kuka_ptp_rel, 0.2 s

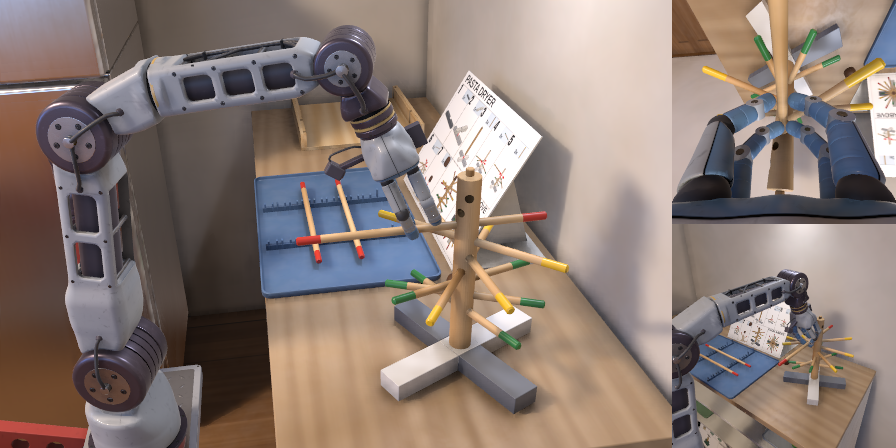R joints 14 -1 83 0 74 -101, 784 -119 254, 39 -9 -92, 7 100 -7, 13, tips 19 -16 147, 18 12 147, -18 9 146, -18 -7 146. Torso joints 69. Camera 568 -958 722, 10 87 -48, 99 -13 -4

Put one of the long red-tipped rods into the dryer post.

PTP_REL {A1 0.95, A2 -3.96, A3 4.50, A4 0.40, A5 -0.51, A6 -0.99}
GRIP(23.0)
SET_thumb({thumb_x 0.0, thumb_y -0.2, thumb_z -0.1})
SET_index({index_x 0.0, index_y 2.1, index_z -0.3})
SET_middle({middle_x 0.0, middle_y 4.3, middle_z -0.3})
SET_ring({ring_x 0.0, ring_y -5.8, ring_z 0.6})
